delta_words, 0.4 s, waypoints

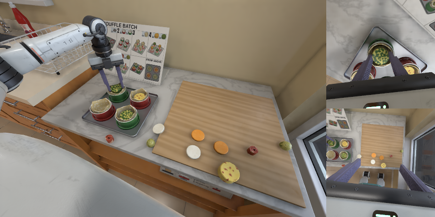R 163 -71 151, 14 94 31, 91 0 -42, 128. L -238 393 503, 0 100 0, 91 1 41, 53. Head 25 48. Camera 464, 0 74 67, 100 0 0

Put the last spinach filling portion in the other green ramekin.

R right 0 tipaway 0 L down 4 tipright 1 open 10 E499500
